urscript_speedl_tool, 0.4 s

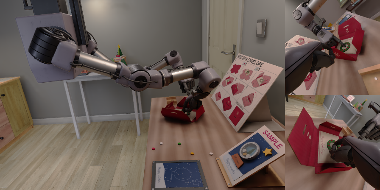R 214 441 888, 0 100 -8, -43 7 90, 0, tips 33 78 95, 27 111 121, 5 40 64, -11 38 58, -27 37 54. L 220 391 1061, 14 97 -18, -17 20 96, 0, tips 33 -78 94, 27 -115 119, 5 -40 64, -11 -37 59, -27 -36 55. Base. Camera 456, -3 33 94, 99 10 0

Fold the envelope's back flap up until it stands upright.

speedl(in_tool([0.000, 0.000, 0.000, 0.00, 0.00, 0.00]), a=5) # right
rq_move(255) # right
set_thumb([0.000, 0.000, 0.000]) # right
set_index([0.000, 0.000, 0.000]) # right
set_middle([0.000, 0.000, 0.000]) # right
set_ring([0.000, 0.000, 0.000]) # right
set_little([0.000, 0.000, 0.000]) # right
speedl(in_tool([0.024, -0.022, 0.013, 0.01, -0.01, 0.02]), a=5) # left
rq_move(255) # left
set_thumb([0.000, 0.000, 0.000]) # left
set_index([0.000, 0.004, 0.003]) # left
set_middle([0.000, 0.000, 0.000]) # left
set_ring([0.000, 0.000, 0.000]) # left
set_little([0.000, 0.000, 0.000]) # left
set_base([0.000, 0.000, 0.000])
